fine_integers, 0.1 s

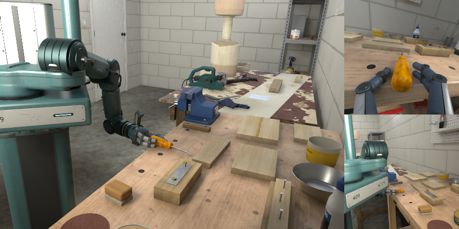R 66 410 14, 83 56 -3, 55 -81 19, 42, tips 0 -28 122, 10 28 123, -10 28 123. Camera 890 145 417, -88 33 -33, 34 94 3
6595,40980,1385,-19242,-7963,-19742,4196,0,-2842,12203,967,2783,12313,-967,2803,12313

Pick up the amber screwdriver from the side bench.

6700,40931,1217,-19252,-8087,-19827,1888,0,-1652,12205,967,1580,12315,-967,1550,12315
